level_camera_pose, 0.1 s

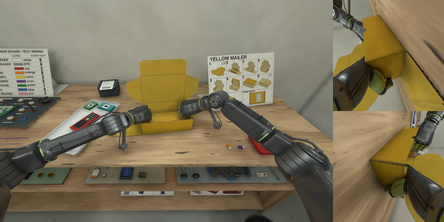R 108 450 539, 2 71 70, -98 14 -13, 4, tips 14 37 125, 20 56 124, 5 55 125, -13 54 121, -27 54 109. L -118 429 510, -16 46 87, -98 0 -18, 0, tips 17 -36 106, 19 -51 108, 7 -45 63, -10 -43 56, -22 -42 51. Base. Head 0 39. Camera 472, 0 63 78, 100 0 0
R527612385502571570402514487004t500500500i500500500m500500500r500500500l500500500 L471607377484546587402500482000t500500500i500500500m500500500r500500500l500500500 B500500500 E500500

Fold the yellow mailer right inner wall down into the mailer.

R528618385500569573402514486000t504530487i500489496m500494497r501499499l499500500 L471608378484546588402500482009t500510500i498486500m500501503r500501502l500501501 E501501
